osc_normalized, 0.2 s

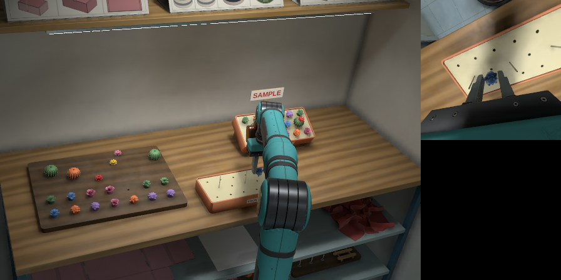R 687 -177 95, 0 0 -100, -1 100 0, 31. Base. Camera -756 440 1190, 81 -24 -54, -22 -97 10

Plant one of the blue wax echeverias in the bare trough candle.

[-0.002, 0.000, -0.005, 0.000, 0.000, 0.000, 0.48, 0.000, 0.000, 0.000]
